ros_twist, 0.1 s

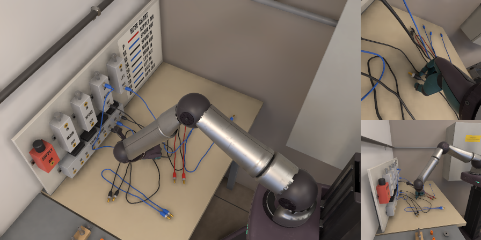R 575 -195 15, 15 -13 -98, -64 -77 0, 12, tips 15 28 124, 15 66 125, 6 44 74, -10 40 66, -21 39 60. Base. Camera 245 507 1280, 16 -57 -80, -96 -27 0

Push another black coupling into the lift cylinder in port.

twist: {linear: {x: 0.000, y: 0.000, z: 0.000}, angular: {x: 0.00, y: 0.00, z: 0.00}}
gripper: {position: 0.012}
thumb: {thumb_x: 0.000, thumb_y: 0.000, thumb_z: 0.000}
index: {index_x: -0.011, index_y: -0.006, index_z: 0.001}
middle: {middle_x: 0.000, middle_y: 0.000, middle_z: 0.000}
ring: {ring_x: 0.000, ring_y: 0.000, ring_z: 0.000}
little: {little_x: 0.000, little_y: 0.000, little_z: 0.000}
cmd_vel: {linear: {x: 0.000, y: 0.000}, angular: {z: 0.00}}
